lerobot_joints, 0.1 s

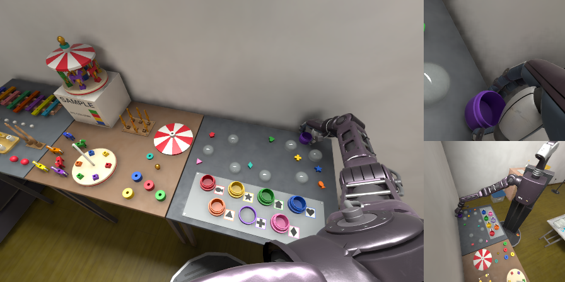R joints 18 46 9 41 67 -48 -47, 444 -555 26, 0 0 -100, 100 -9 0, 45, tips 12 10 105, 20 68 106, 5 67 106, -9 34 55, -18 33 49. Torso joints 718. Base. Head -20 54. Camera 119 -29 679, 55 -20 -81, -34 -94 0
{"j1.pos": 18.2, "j2.pos": 45.7, "j3.pos": 9.1, "j4.pos": 41.0, "j5.pos": 66.7, "j6.pos": -48.1, "j7.pos": -47.0, "grip.pos": 56, "thumb_x.pos": 12.4, "thumb_y.pos": 10.4, "thumb_z.pos": 104.5, "index_x.pos": 19.6, "index_y.pos": 68.3, "index_z.pos": 105.5, "middle_x.pos": 4.9, "middle_y.pos": 67.4, "middle_z.pos": 105.8, "ring_x.pos": -8.5, "ring_y.pos": 33.9, "ring_z.pos": 55.3, "little_x.pos": -18.2, "little_y.pos": 33.2, "little_z.pos": 49.5, "t1.pos": 717.9, "forward.pos": 0.0, "left.pos": 0.0, "turn_left.pos": 0.0, "pan.pos": -20.2, "tilt.pos": 54.4}

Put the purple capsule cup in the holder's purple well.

{"j1.pos": 18.2, "j2.pos": 45.8, "j3.pos": 9.0, "j4.pos": 41.1, "j5.pos": 66.7, "j6.pos": -48.2, "j7.pos": -46.9, "grip.pos": 47, "thumb_x.pos": 12.4, "thumb_y.pos": 11.7, "thumb_z.pos": 104.5, "index_x.pos": 19.6, "index_y.pos": 63.4, "index_z.pos": 105.5, "middle_x.pos": 4.9, "middle_y.pos": 63.9, "middle_z.pos": 105.3, "ring_x.pos": -8.5, "ring_y.pos": 33.9, "ring_z.pos": 55.4, "little_x.pos": -18.0, "little_y.pos": 33.2, "little_z.pos": 49.3, "t1.pos": 717.9, "forward.pos": -0.2, "left.pos": 0.1, "turn_left.pos": 0.0, "pan.pos": -20.0, "tilt.pos": 54.3}
